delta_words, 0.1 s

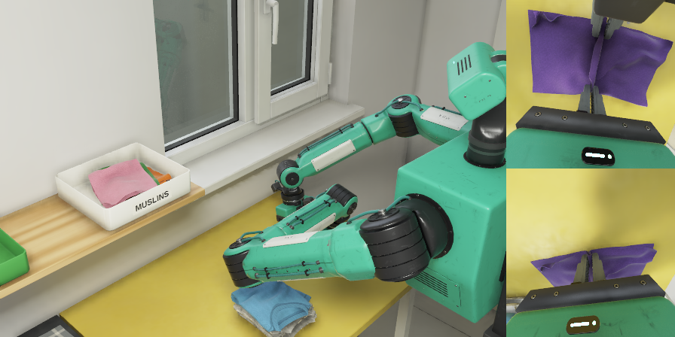R 134 1112 1545, 14 98 -16, 74 0 67, 8. L 204 1112 1465, -15 98 15, 75 1 66, 4. Base. Camera 1907, 0 49 87, 100 0 0

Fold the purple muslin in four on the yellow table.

R up 5 away 1 tipaway 0 close 4 L up 7 away 1 tipaway 0 open 2 B500500500
